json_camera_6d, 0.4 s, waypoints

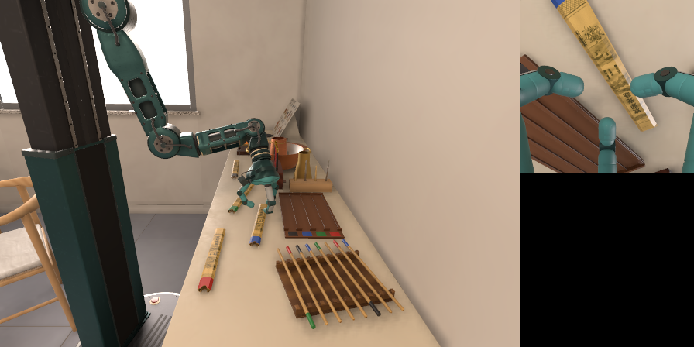R 6 109 863, -1 94 33, -38 -31 87, 49, tips 0 -33 137, 28 16 136, -28 16 137. Base. Camera 460, 1 -94 -35
{"arm": {"position": [0.006, 0.109, 0.863], "rotation": [-0.924, 0.121, -0.362, -0.382, -0.312, 0.870], "gripper": 0.049, "thumb": [0.000, -0.033, 0.137], "index": [0.028, 0.016, 0.136], "middle": [-0.028, 0.016, 0.137]}, "base": [0.000, 0.000, 0.000]}

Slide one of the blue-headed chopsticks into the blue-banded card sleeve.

{"arm": {"position": [0.006, 0.103, 0.861], "rotation": [-0.924, 0.119, -0.363, -0.382, -0.312, 0.870], "gripper": 0.052, "thumb": [0.000, -0.036, 0.140], "index": [0.031, 0.018, 0.140], "middle": [-0.031, 0.018, 0.140]}, "base": [0.000, 0.000, 0.000]}
